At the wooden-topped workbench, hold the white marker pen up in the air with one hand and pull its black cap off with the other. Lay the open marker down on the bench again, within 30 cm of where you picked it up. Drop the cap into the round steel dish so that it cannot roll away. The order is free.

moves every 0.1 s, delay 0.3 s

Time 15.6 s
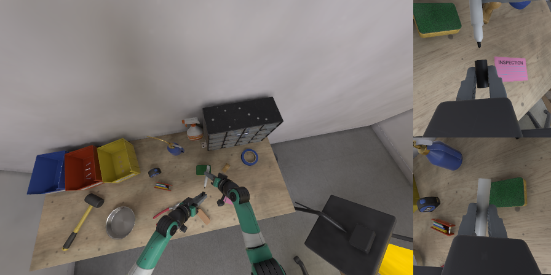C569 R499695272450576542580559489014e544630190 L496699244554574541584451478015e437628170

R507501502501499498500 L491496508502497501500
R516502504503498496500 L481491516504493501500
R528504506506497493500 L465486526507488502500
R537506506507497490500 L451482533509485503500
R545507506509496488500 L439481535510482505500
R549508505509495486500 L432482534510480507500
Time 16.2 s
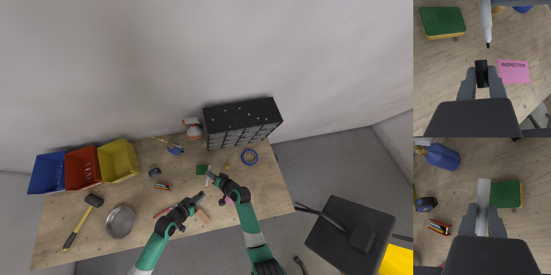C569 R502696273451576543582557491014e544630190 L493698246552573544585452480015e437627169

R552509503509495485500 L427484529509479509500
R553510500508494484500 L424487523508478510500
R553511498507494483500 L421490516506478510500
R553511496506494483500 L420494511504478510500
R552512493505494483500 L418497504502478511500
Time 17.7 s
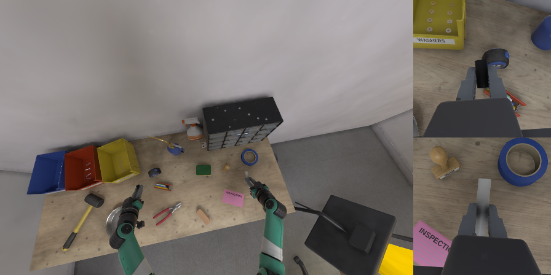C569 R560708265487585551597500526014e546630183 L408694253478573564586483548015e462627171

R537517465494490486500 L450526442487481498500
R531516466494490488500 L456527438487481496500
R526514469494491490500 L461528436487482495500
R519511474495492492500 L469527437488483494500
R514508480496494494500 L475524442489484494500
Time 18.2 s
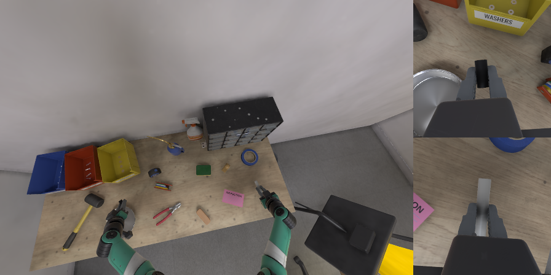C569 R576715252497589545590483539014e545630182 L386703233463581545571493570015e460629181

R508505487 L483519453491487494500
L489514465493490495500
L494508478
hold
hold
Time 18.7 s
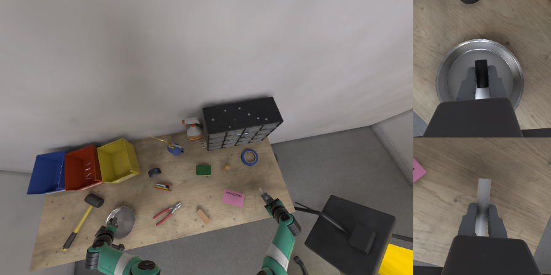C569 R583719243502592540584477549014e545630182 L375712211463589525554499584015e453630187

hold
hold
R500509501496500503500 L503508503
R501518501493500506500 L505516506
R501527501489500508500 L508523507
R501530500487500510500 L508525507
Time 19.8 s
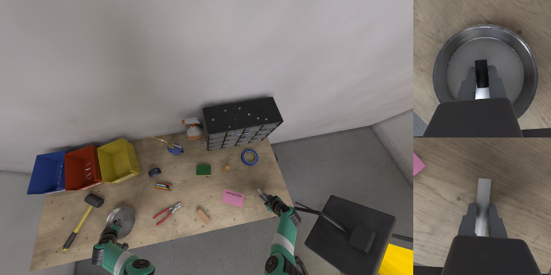C569 R583728243492596528586492551014e556629193 L376722209464591521551500586015e448630188

hold
hold
hold
hold
R500498500501500499500 L500492500500500501500
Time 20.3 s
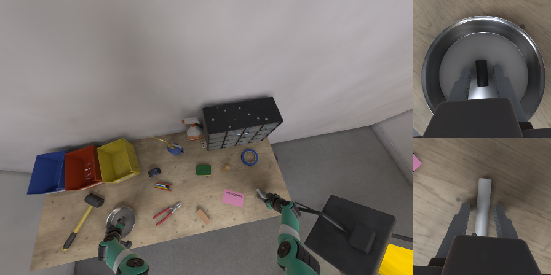C569 R583733243488597522586500551033e564626201 L376728209464591522551500586033e444630188

R500495500502500499500 L500483500501500502537
R500491500504500497500 L500470500501500503500
R500485500506500496500 L501460499501500504500
R499479500508500494500 L500452500501500506500
R499473500510500492537 L500450500502500506500
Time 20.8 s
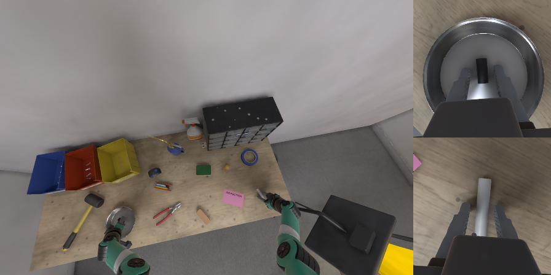C569 R583732243488597522586499551033e563626200 L376726209463590522551500586033e445630188

R500467500513500490500 L500455500501500506500
R500462500515500489500 L500464500501500504500
R500460500516500489500 L500477500501500503500
R500460500515500489500
R500466500513500490500
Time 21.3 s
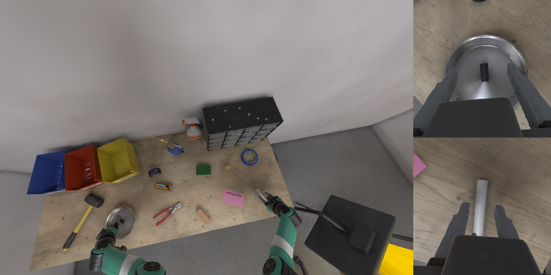C569 R583724243496595532585486550042e551630188 L376709209457587523551502586070e458629186

R500474500510500492500
R500484501507500495500
R500492501
hold
hold
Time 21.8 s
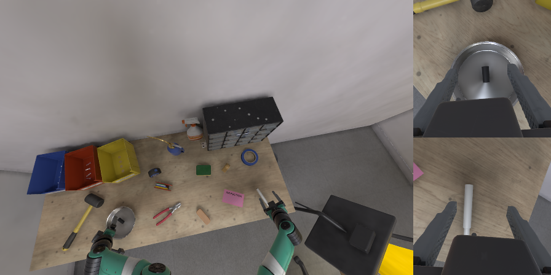C569 R583710243509587549582466546070e538630175 L376703209455586524551503586070e461629186

hold
hold
hold
hold
hold
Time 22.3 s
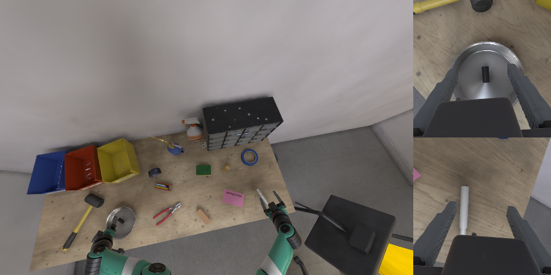C569 R583707243511585552581462545070e536629173 L376703209455586524551503586070e461629186

hold
hold
hold
hold
hold
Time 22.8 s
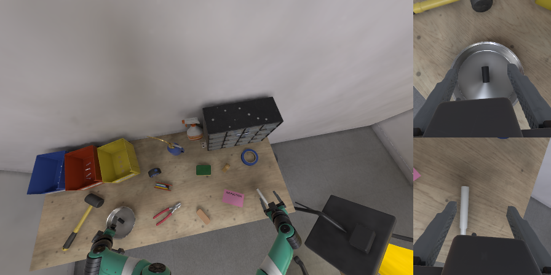C569 R583708243511585552581462545070e536629173 L376703209455586524551503586070e461629186

done
